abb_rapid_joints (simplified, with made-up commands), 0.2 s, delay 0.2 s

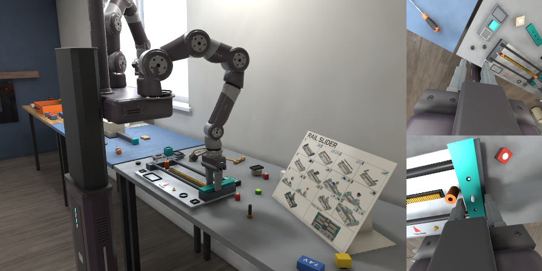R joints 19 64 34 107 0 -25 -19, 261 -260 60, 0 0 -100, 0 -100 0, 41. L joints 34 -2 32 115 0 36 -14, 301 350 388, 0 0 -100, 35 -94 0, 32. Torso joints 908. Base. Camera -502 -1185 567, 59 77 -24, 79 -61 -1
T_ROB_R: MoveAbsJ [19.4,64.1,34.2,106.6,0.0,-25.0,-19.3], v10, fine, tool0;
T_ROB_R: g_MoveTo 41.4;
T_ROB_L: MoveAbsJ [34.0,-2.0,31.6,114.7,0.5,35.7,-14.2], v10, fine, tool0;
T_ROB_L: g_MoveTo 31.8;
Set_torso [908.5];
Set_base [0.0,0.0,0.0];

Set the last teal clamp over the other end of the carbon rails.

T_ROB_R: MoveAbsJ [10.4,56.6,32.9,111.9,0.3,-21.4,-15.9], v200, fine, tool0;
T_ROB_R: g_MoveTo 48.4;
T_ROB_L: MoveAbsJ [34.1,-1.8,31.6,114.5,0.5,35.7,-14.3], v10, fine, tool0;
Set_base [0.1,-0.1,0.0];
